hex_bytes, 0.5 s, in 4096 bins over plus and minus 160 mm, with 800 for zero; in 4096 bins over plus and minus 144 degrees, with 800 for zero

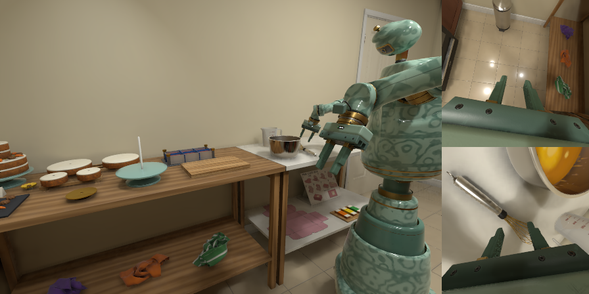R 570 275 1390, -25 92 29, -89 -34 30, 50. L 280 183 524, -49 85 -19, -36 0 93, 36. Base. Camera 1222, -1 22 97, 100 3 0

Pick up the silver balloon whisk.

C575896FD8366D464F8C7800800800800800800AC7800800800
